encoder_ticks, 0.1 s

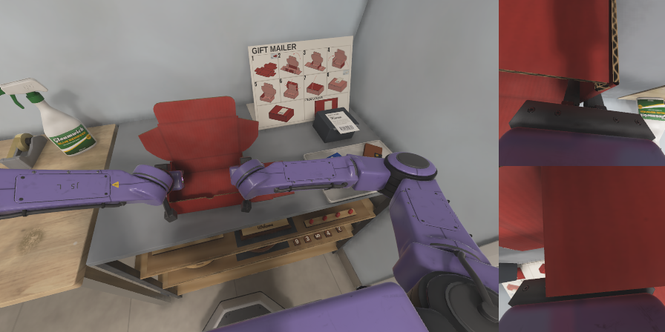R joints 75 39 91 122 -116 -104 120, 522 -85 29, 70 -4 -71, 5 100 0, 6. L joints 124 37 45 125 -109 -65 115, 526 139 39, 64 0 -77, 5 100 4, 13. Torso joints 678. Base. Head -12 51. Camera 124 -17 548, 61 -13 -78, -21 -98 0
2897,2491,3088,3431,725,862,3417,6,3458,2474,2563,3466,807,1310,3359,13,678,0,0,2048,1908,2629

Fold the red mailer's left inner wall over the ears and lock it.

2894,2491,3084,3430,715,864,3418,0,3459,2470,2561,3464,812,1306,3354,0,678,0,0,2048,1910,2629
